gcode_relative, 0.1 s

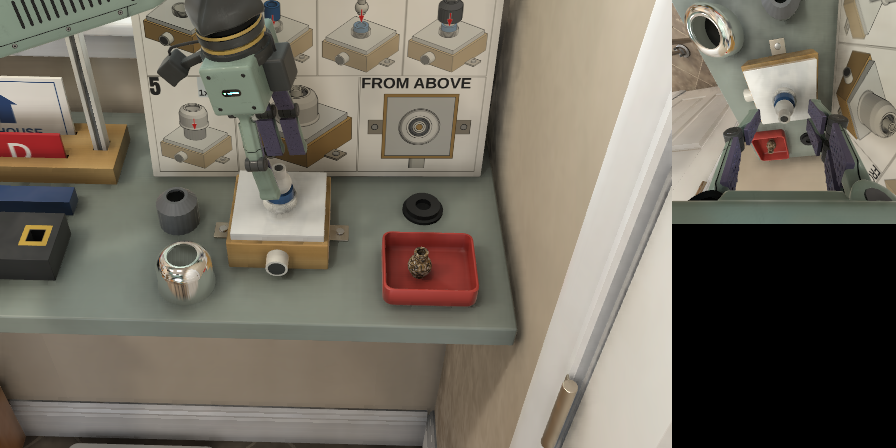R 647 -409 108, -9 -20 -97, 91 -41 0, 60. Camera 1 -317 691, 67 -16 -72, -23 -97 1

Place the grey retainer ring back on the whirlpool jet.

G91 G1 X0.4 Y0.3 Z6.0
